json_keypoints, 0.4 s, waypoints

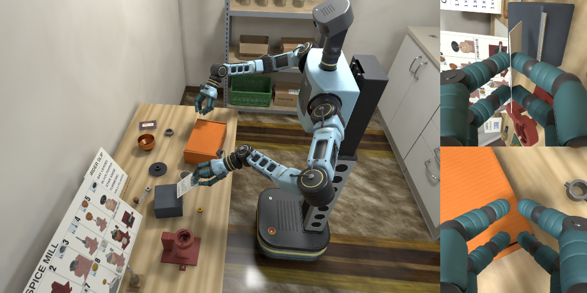R 575 -112 953, 35 59 -72, 86 -51 0, 6, tips 19 -11 131, 19 11 131, -19 11 131, -19 -11 131. L 527 333 965, 84 18 -51, -49 -10 -86, 0, tips 19 3 131, 19 -10 131, -19 -9 130, -19 4 130. Base. Camera 375 1048 1862, 6 -71 -70, -100 -9 0
{"right": {"points": [532.7, -183.7, 1039.5, 564.0, -105.7, 952.9, 586.2, -118.9, 952.8], "thumb": [18.6, -10.8, 131.1], "index": [18.6, 11.2, 131.1], "middle": [-18.6, 11.0, 130.9], "ring": [-18.6, -11.1, 130.6]}, "left": {"points": [425.8, 311.9, 1025.7, 522.2, 332.2, 956.4, 532.1, 334.3, 973.7], "thumb": [18.8, 3.4, 130.5], "index": [18.6, -9.7, 130.7], "middle": [-18.6, -9.1, 130.4], "ring": [-18.6, 4.2, 130.2]}, "base": [0.0, 0.0, 0.000]}

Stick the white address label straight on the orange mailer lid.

{"right": {"points": [532.6, -183.8, 1039.5, 563.9, -105.7, 952.9, 586.1, -119.0, 952.9], "thumb": [18.6, -11.0, 131.2], "index": [18.6, 11.2, 130.7], "middle": [-18.6, 10.6, 131.0], "ring": [-18.6, -11.5, 130.7]}, "left": {"points": [424.7, 284.4, 1027.0, 521.8, 301.9, 957.9, 531.7, 303.7, 975.2], "thumb": [18.8, 0.6, 129.3], "index": [18.6, -4.3, 128.5], "middle": [-18.6, -4.3, 128.5], "ring": [-18.6, 0.2, 128.3]}, "base": [0.0, -0.1, -0.001]}
